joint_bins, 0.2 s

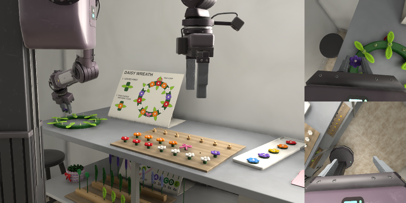R joints -31 120 23 122 -66 16 139, 393 -327 331, 0 0 -100, 0 -100 0, 110. L joints 1 19 130 65 -20 -60 -51, -95 736 52, 10 47 -88, 87 -46 -15, 34. Torso joints 850. Base. Camera 236 -1038 434, 8 98 -18, 100 -8 1

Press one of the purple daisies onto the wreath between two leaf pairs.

128 128 128 128 128 128 128 255 139 125 138 135 128 141 134 65 128 128 128 128
